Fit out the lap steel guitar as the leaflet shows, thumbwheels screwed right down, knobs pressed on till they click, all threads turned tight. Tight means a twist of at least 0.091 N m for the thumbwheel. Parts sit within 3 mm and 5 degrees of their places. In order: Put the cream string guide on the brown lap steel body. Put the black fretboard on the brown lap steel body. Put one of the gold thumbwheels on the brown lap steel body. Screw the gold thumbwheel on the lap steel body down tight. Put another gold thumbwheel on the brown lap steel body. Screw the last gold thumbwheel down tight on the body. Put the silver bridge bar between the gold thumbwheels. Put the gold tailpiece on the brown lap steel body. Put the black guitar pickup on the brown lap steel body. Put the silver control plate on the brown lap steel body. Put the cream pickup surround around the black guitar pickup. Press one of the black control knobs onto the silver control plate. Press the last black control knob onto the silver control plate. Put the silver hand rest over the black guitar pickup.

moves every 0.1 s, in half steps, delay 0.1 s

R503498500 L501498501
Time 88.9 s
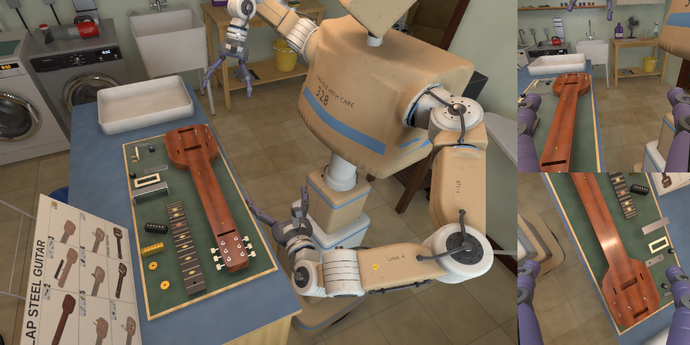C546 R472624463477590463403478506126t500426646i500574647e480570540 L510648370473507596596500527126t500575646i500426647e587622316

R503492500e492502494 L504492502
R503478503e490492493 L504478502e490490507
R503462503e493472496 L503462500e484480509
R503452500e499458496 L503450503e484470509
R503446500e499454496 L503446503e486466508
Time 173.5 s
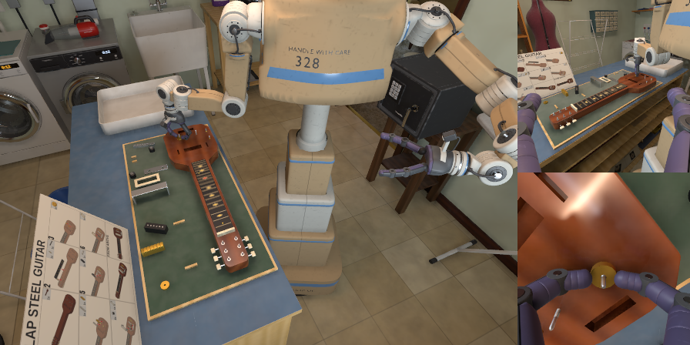C546 R410709504500600500418500558020t500481629i500518631e475654493 L579630391405507529529500596126t500575646i500426647e660609424

R501500501500612500500
R501500501500610500500
R501500501500612500500
R501500501500614500500
R501500501500612500500
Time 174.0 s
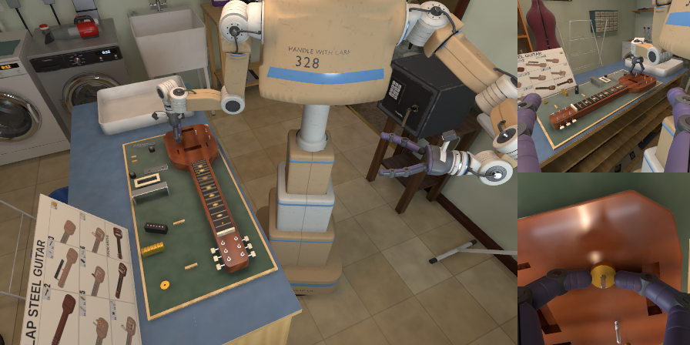C546 R410709504500600500509500600020t500481629i500517631e472653497 L579630391405507529529500596126t500575646i500426647e660608424

R501500501500602500500i500496498
R501500501500564500500t500501500i500499499
R500500500500516500500t500499500i500501500
R500500500500458500500t500496500i500503500
R501500501500412500500t500494501i500505500
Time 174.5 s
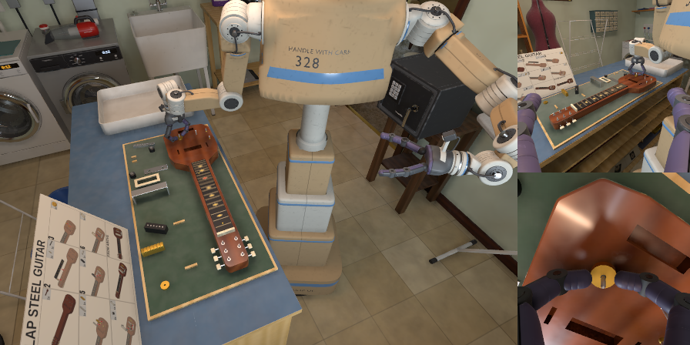C546 R410709504500600500559500581021t500481629i500518630e470653499 L579630391405507529529500596126t500575646i500426647e660608424

R500498503500392500500t500495500i500507500
R500498503500386500500i500505500
R500498503500386500500t500499500
R500498503500388500500
R500498503500388500500
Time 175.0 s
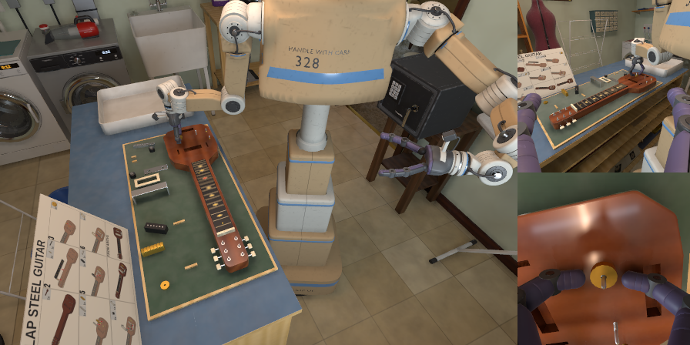C546 R410709504500600500464500593033t500475630i500525631e474654494 L579630391405507529529500596126t500575646i500426647e660608424

R501498501500386500500
R501498501500386500500
R500498503499390499500
R500498503499390499500
R500498503500388500500
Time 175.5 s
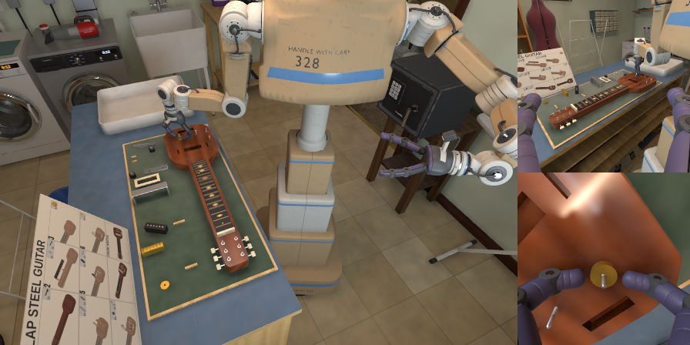C546 R410709504500600500401500517034t500475630i500525631e475654490 L579630391405507529529500596126t500575646i500426647e660608424

R501498501500386500500
R501498501500390500500
R500498503500390500500
R499498501499388499500
R500498503499388499500
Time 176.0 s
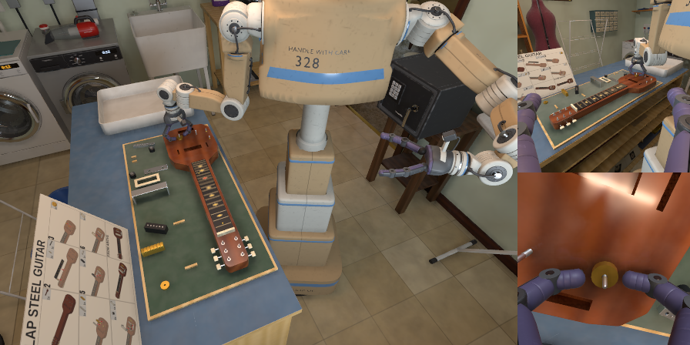C546 R410709504500600500437500423034t500475630i500525631e475654486 L579630391405507529529500596126t500575646i500426647e660608424

R501500501500390500500
R501500501500390500500
R500498503500388500500t500506500i500494500
R500498503499388499500i500489500
R500498503500396500500i500493500
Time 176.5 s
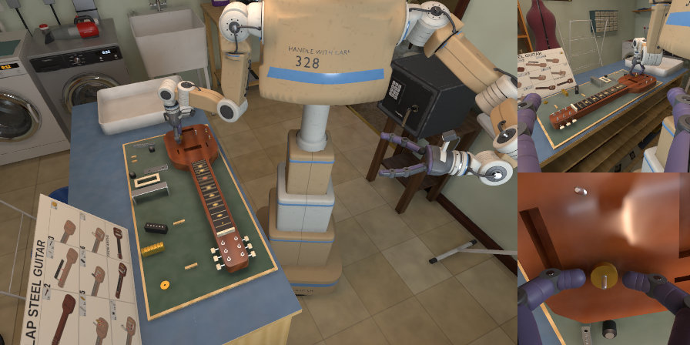C546 R410709504500600500534500406028t500478630i500522631e472654483 L579630391405507529529500596126t500575646i500426647e660609424

R501498501500436500500t500502500i500495500
R500498503500476500500t500499500i500501499
R500498503t500499499i500496498
Rt500501498i500492496
R500498503500510500500t500503498i500489495
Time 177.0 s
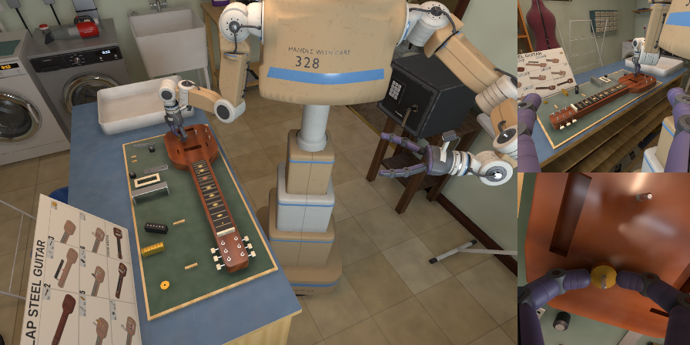C546 R410709504500600500568500427022t500480629i500518631e471654482 L579630391405507529529500596126t500575646i500426647e660609424

R500498503500548500500
R498498504500588500500t500504499i500490496
R498498504500608500500
R498498504500614500500i500490496
R498498504500614500500
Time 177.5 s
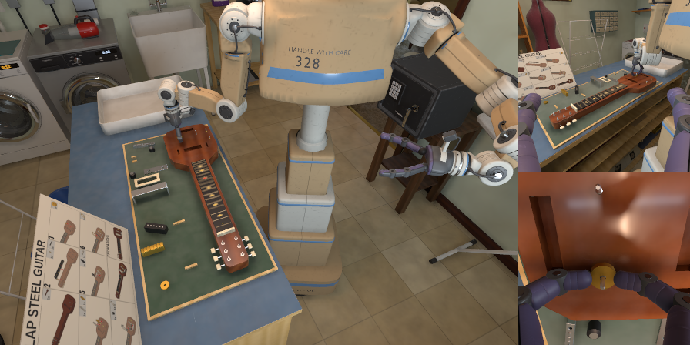C546 R410709504501600500511500401019t500481629i500517630e473654484 L580630391405507529529500596126t500575646i500426647e660609424

R498498504501614501500
R498498504501616501500
R500500506499616501500i500490495
R501500504499616501500
R501500504500612500500
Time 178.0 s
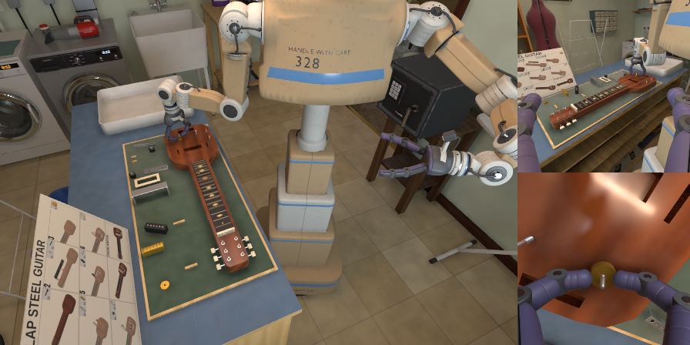C546 R410709504500600500420500440019t500481629i500516631e475654487 L579630391405507529529500596126t500575646i500426647e660609424

R501500504500616500500
R501500504500616500500
R503500503500616500500
R503500503500614500500
R503500503500614500500
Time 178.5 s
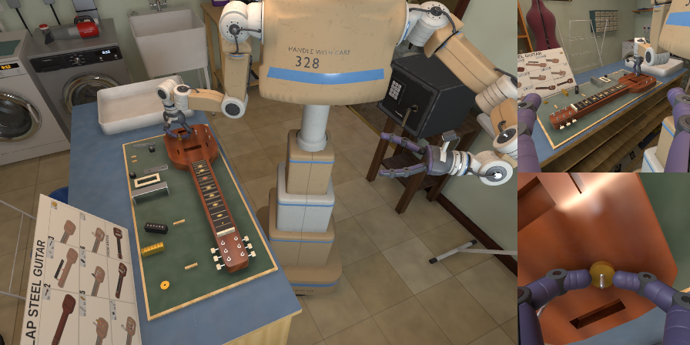C546 R410709504500600500408500538018t500481629i500516630e475654492 L579630391405507529529500596126t500575646i500426647e660609424

R503500500500614500500
R503500500499614501500
R503500500499612501500
R500500500500610500500
R500500500500614500500
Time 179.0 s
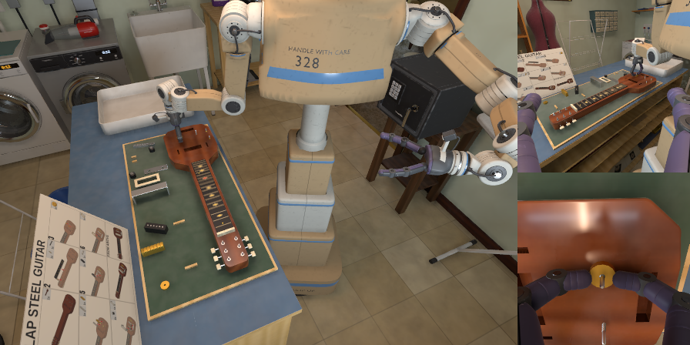C546 R410709504499600500487500599018t500481629i500516630e473653496 L579630391405507529529500596126t500575646i500426647e660608424

R500500500500612500500
R500500500500604500500t500503499i500493497
R500500500500566500500t500501500i500497499
R499500499500516500500t500499500i500501500
R499500501499456499500t500496500i500503500
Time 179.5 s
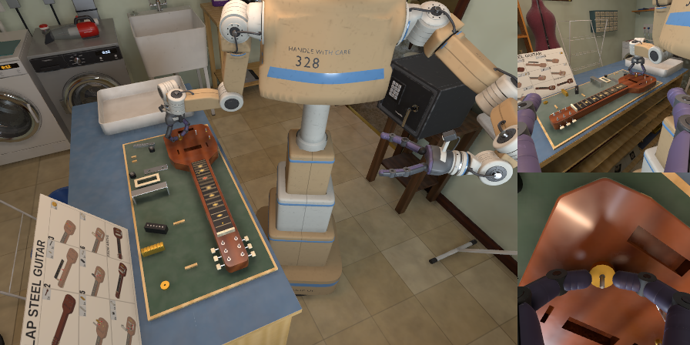C546 R410709504499600500563500578019t500481629i500516630e470653499 L579630391405507529529500596126t500575646i500426647e660608424

R499498501499412499500t500494500i500505500
R499498501500390500500i500508500
R500498503501388501500t500498501i500508500
R501498501500388500500i500504500
R501498501500388500500
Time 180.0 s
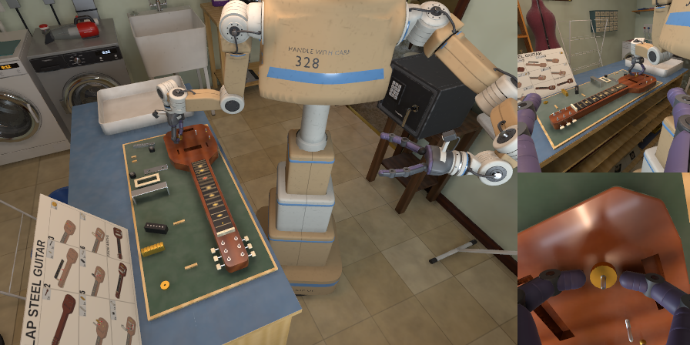C546 R410709504500600500484500599033t500475629i500525630e473654495 L579630391405507529529500596126t500575646i500426647e660608424

R500498503500386500500i500499500
R500498503500390500500
R500498503500390500500
R501500501500386500500
R501498501499388499500
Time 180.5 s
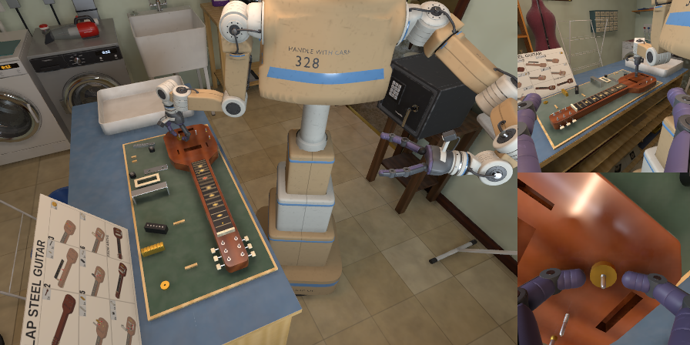C546 R410709504500600500407500536033t500475630i500525630e475654491 L579630391405507529529500596126t500575646i500426647e660608424

R500498503499388499500
R500498503500388500500
R500498503500388500500
R500498503499390499500
R500498500499388499500
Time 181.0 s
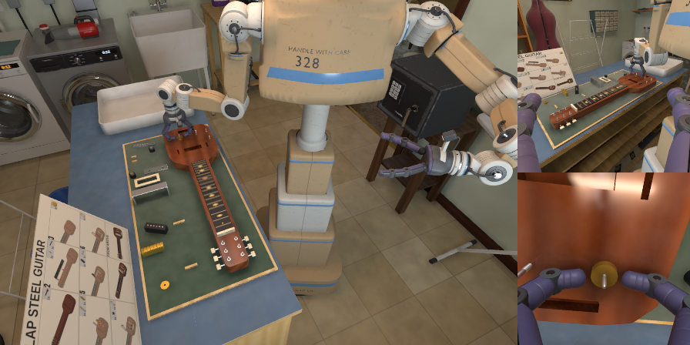C546 R410709504500600500421500438033t500475630i500525630e475654487 L579630391405507529529500596126t500575646i500426647e660608424

R501498501500386500500
R500498503500390500500
R500498503500390500500
R501498501499386499500t500506500i500494500
R501498501499388499500t500501500i500499500
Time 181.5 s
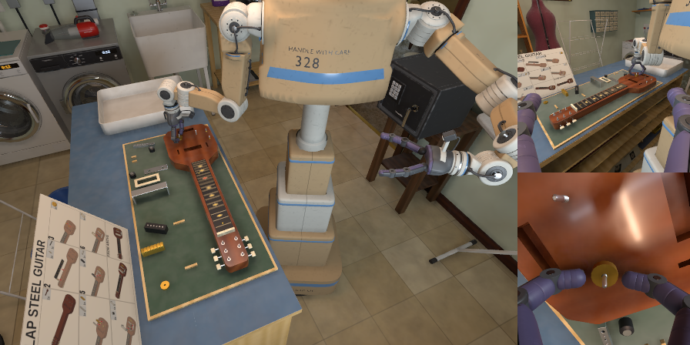C546 R410709504500600500514500401032t500475630i500524630e473654483 L579630391405507529529500596126t500575646i500426647e660609424

R500498503500396500500t500502499i500496499
R500498503500434500500t500503500i500495500
R500498503500476500500t500503500
Rt500503501i500496501
Rt500503500i500501500
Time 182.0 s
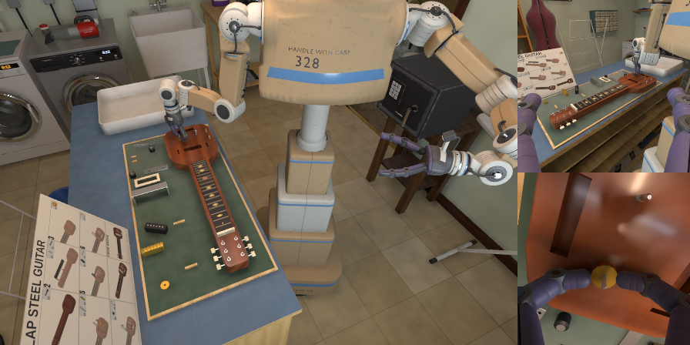C546 R410709504500600500568500427021t500481630i500518630e471654482 L579630391405507529529500596126t500575646i500426647e660608424

R500498503500508500500t500503500
R500500503500546500500t500500499i500497499
R501500501500588500500t500501498i500493497
R501498501500610500500
R500498503499612501500
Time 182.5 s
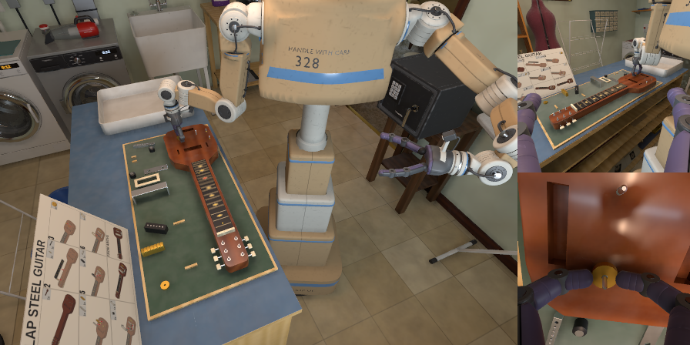C546 R410709504501600500531500405020t500481629i500518630e473654483 L579630391405507529529500596126t500575646i500426647e660609424

R500498503500614500500i500494498
R500498503500612500500
R500498503500610500500t500502499i500493497
R500498503500610500500t500503499i500492497
R500500503500614500500t500504499
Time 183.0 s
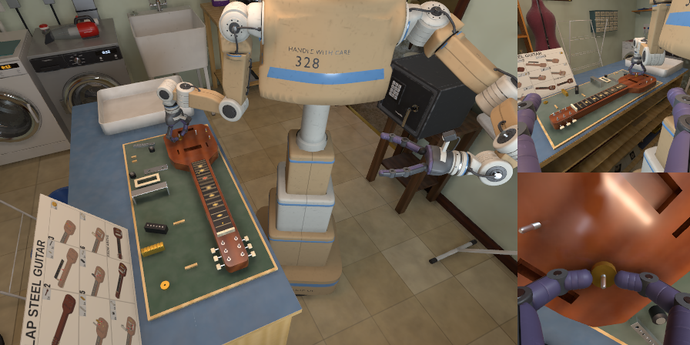C546 R410709504500600500434500425019t500481629i500517630e475654487 L579630391405507529529500596126t500575646i500426647e660609424

R500500503500614500500t500505498i500491496
R500500503500612500500i500490495
R500500503500610500500
R500500503500612500500
R500500503500612500500
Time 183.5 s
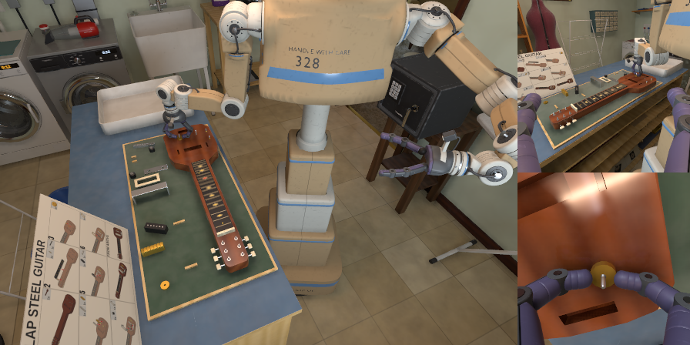C546 R410709504500600500402500520019t500481629i500517631e475654491 L579630391405507529529500596126t500575646i500426647e660609424

R501500501501612501500
R501500501501614501500
R501498501500612500500
R501498501500610500500
R501500501500612500500
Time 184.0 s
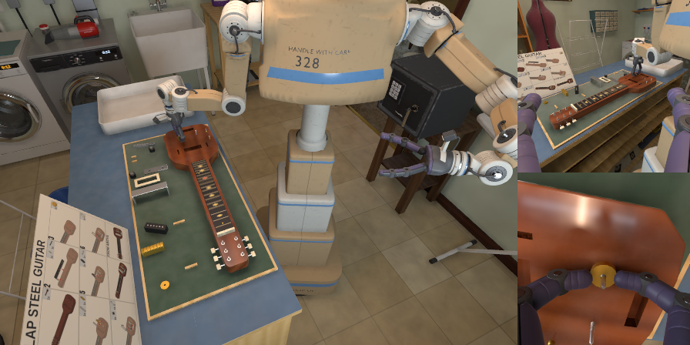C546 R410709504500600500467500594019t500481629i500517631e473654495 L579630391405507529529500596126t500575646i500426647e660608424

R501500501500612500500
R501498501500610500500
R501498501500602500500t500504498i500492496
R501498501500564500500t500501500i500497499
R500498500500516500500t500499500i500501500
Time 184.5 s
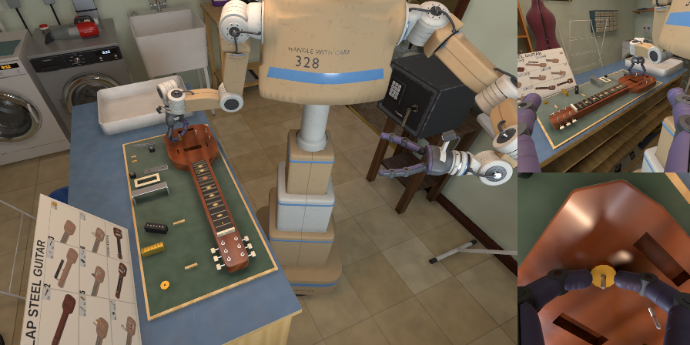C546 R410709504500600500560500580019t500481629i500517631e470652499 L579630391405507529529500596126t500575646i500426647e660608424

R500498500500458500500t500497500i500503500
R500500503500412500500t500494501i500506500
R500500503500392500500t500495500i500507500
R500498503500386500500i500505500
R501498501500388500500i500502500
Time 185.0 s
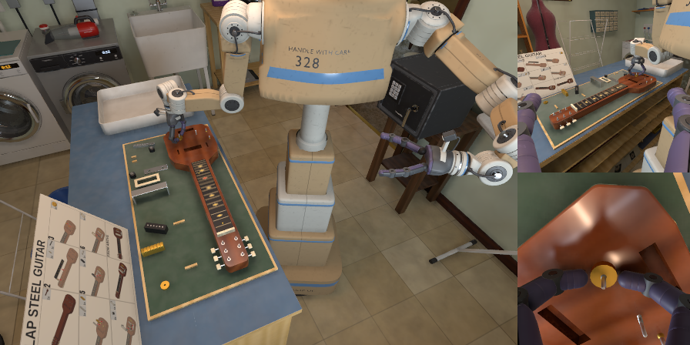C546 R410709504500600500504500600031t500476630i500523631e473653496 L579630391405507529529500596126t500575646i500426647e660608424

R500498503500390500500
R500498503499386501500
R500498503499390501500
R501498501500390500500
R501498501500388500500
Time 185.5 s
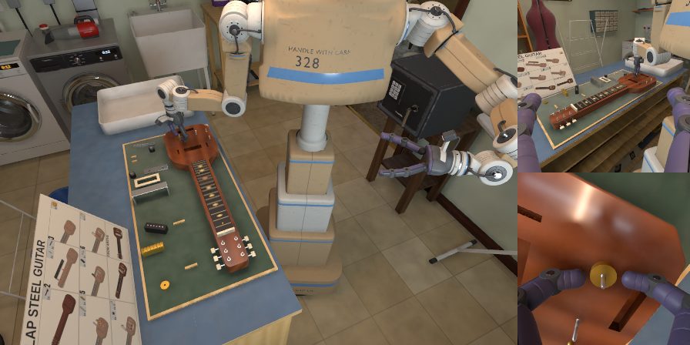C546 R410709504500600500416500555033t500475629i500525631e475654491 L579630391405507529529500596126t500575646i500426647e660608424

R500498503500388500500
R500498503500388500500
R501498501500390500500
R500498503500390500500
R500498503500388500500
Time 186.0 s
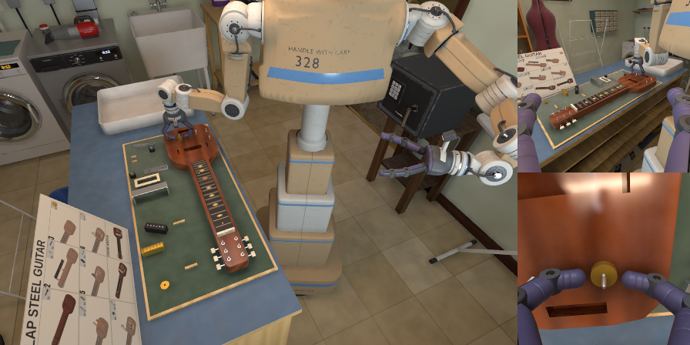C546 R410709504500600500411500455033t500475629i500525631e475654487 L579630391405507529529500596126t500575646i500426647e660608424

R499498501499388499500
R500498503499388499500
R501498501500390500500
R501498501500392500500
R501498501500390500500t500506501i500494500
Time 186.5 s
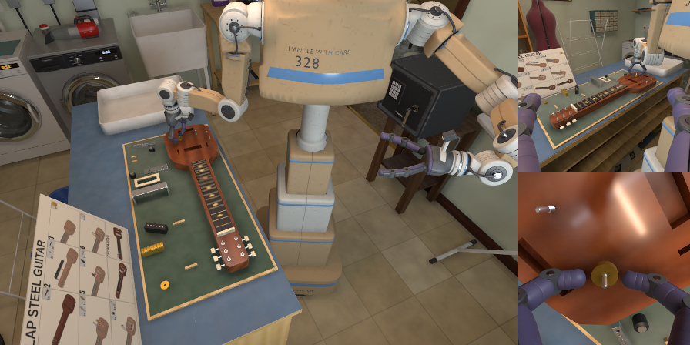C546 R410709504500600500493500400033t500475629i500525631e473654484 L579630391405507529529500596126t500575646i500426647e660609424

R500498503500386500500i500489500
R500498503500398500500i500495500
R501498501500434500500t500502500i500495500
Rt500497499i500498499
R500500503t500499498i500495497
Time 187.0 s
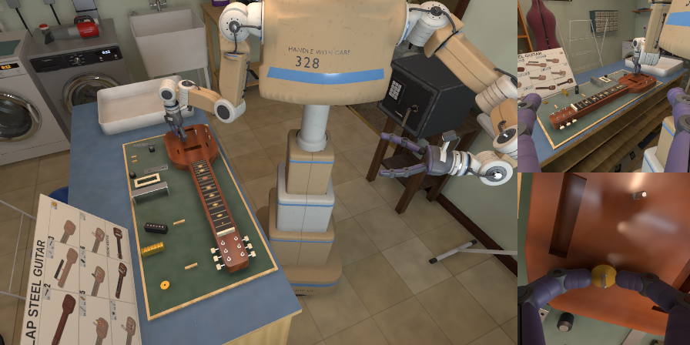C546 R410709504500600500568500427021t500481631i500518631e471654482 L579630391405507529529500596126t500575646i500426647e660609424

Rt500501498i500494497
Rt500503499i500493497
hold
R498498504500508500500
R498498504500546500500
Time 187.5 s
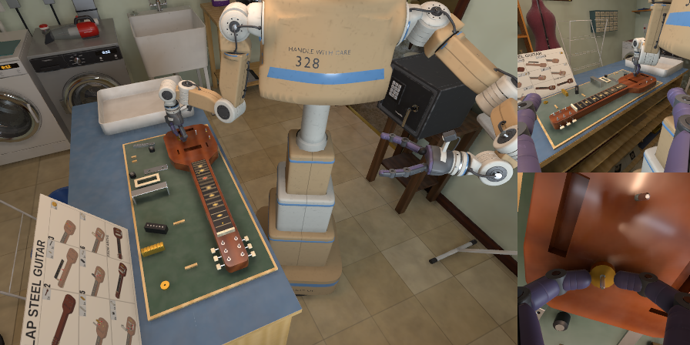C546 R410709504500600500567500426020t500480629i500517630e471654482 L579630391405507529529500596126t500575646i500426647e660609424

R498498504500588500500
R498498504500608500500
R497498503500612500500i500494498
R497500503500616500500
R498500504500614500500
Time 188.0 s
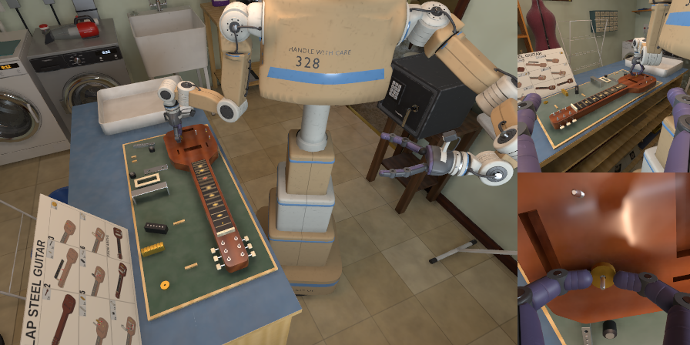C546 R410709504501600500492500400018t500481629i500516630e474654485 L580630391405507529529500596126t500575646i500426647e660609424

R498500504501614501500
R500500506501612501500
R500500506499614501500
R501500504499612501500
R501500504500612500500
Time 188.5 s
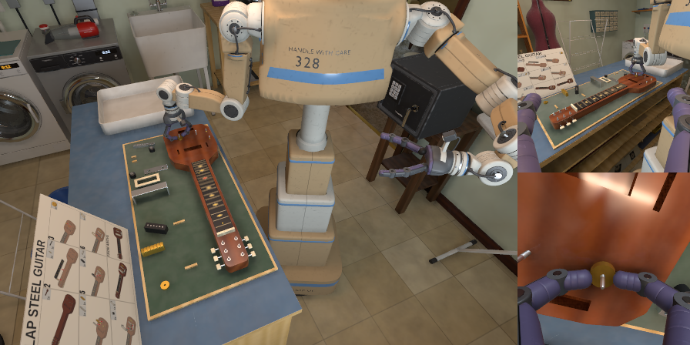C546 R410709504500600500410500456018t500481629i500516630e475654488 L579630391405507529529500596126t500575646i500426647e660609424

R501500504500614500500
R503500503500616500500
R503500503500610500500t500502499
R503500503499588499500i500494498
R504500502500564500500t500504499i500493498
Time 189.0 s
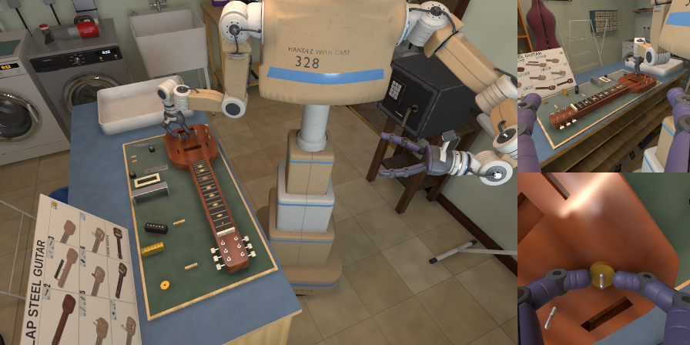C546 R410709504500600500414500551018t500481629i500516630e474654492 L579630391405507529529500596126t500575646i500426647e660609424

R504500502500550500500i500492497
R503500500500546500500t500505498i500491496
R501500501500546500500i500490496
R501500501500546500500t500506497i500489495
R501500501500546500500i500488495
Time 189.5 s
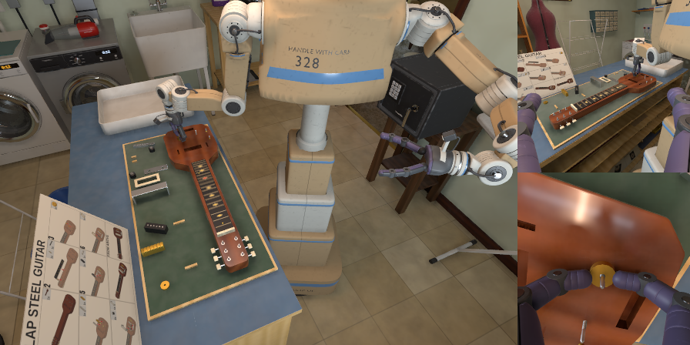C546 R410709504500600500445500584018t500481629i500516630e474654494 L579630391405507529529500596126t500575646i500426647e660608424

R503500500500544500500
R503500500499534501500t500507497i500487494
R503500500499522501500t500508496i500486493
R503500500499516499500
R501498501500494500500t500509495i500484492
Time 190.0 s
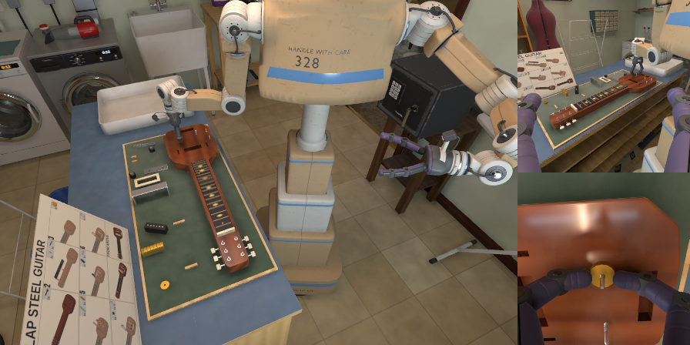C546 R410709504499600500473500596019t500481630i500516631e473654495 L579630391405507529529500596126t500575646i500426647e660608424

hold
Rt500510494i500483491
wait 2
Rt500506497i500490495
Rt500501500i500499500
Rt500498500i500502500
Rt500496500i500504500
Rt500493500i500509500
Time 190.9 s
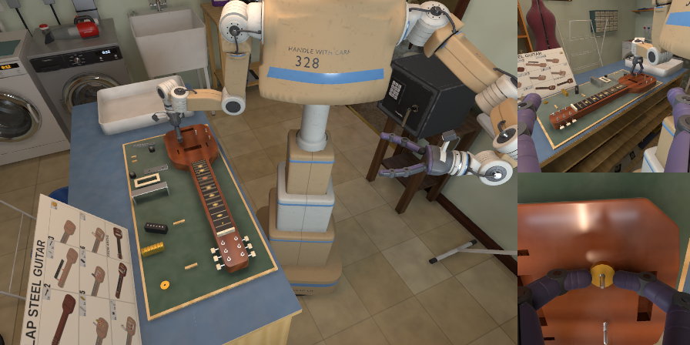C546 R410709504499600500469500595020t500480630i500517631e474654495 L579630391405507529529500596126t500575646i500426647e660608424

Rt500495500
Rt500498500i500505500
hold
hold
hold
R500490503
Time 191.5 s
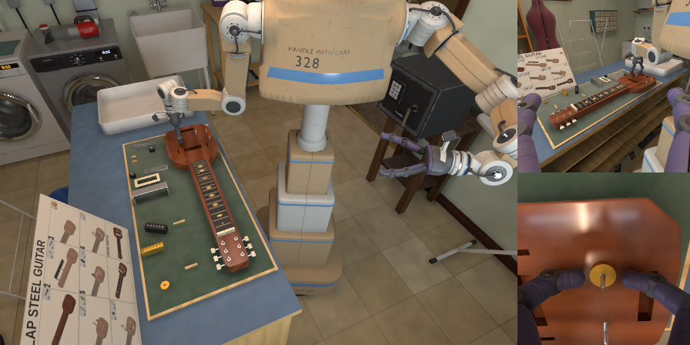C546 R410709504499600500469500595033t500475630i500525631e474654495 L579630391405507529529500596126t500575646i500426647e660608424

R500472503
R501456501
R501444501
R501440501
R499444501e492494518
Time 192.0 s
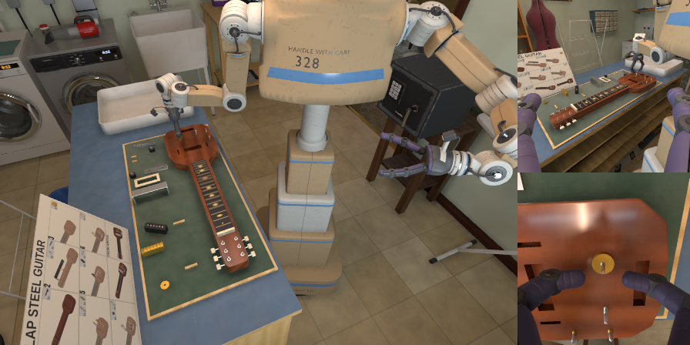C546 R410699504499600501469499595033t500475630i500525631e473652503 L579630391405507529529500596126t500575646i500426647e660608424

R500458503e496502493
R500478503e499504487
hold
hold
hold
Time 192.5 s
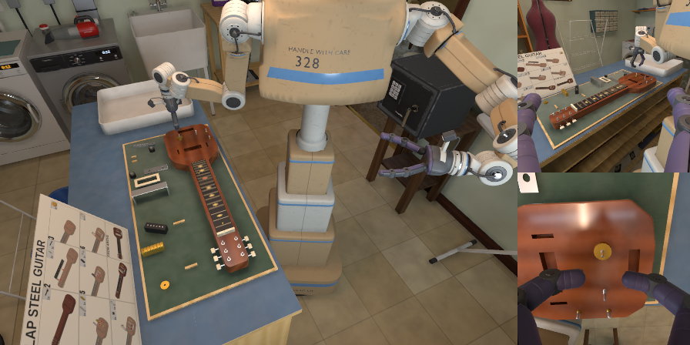C546 R410692504499600500469499595033t500475630i500525631e473652502 L579630391405507529529500596126t500575646i500426647e660609424

B502500501
B507502504
B515505508
B524507513
B531509517
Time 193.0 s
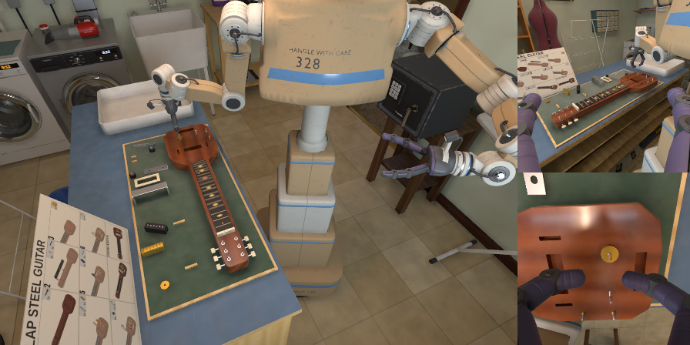C546 R410692498499600500468500595033t500475630i500525631e474652494 L582629388404507527527500596126t500575646i500426647e663608420

B536511520
B541512522
B545514524
B545514525
B544513524
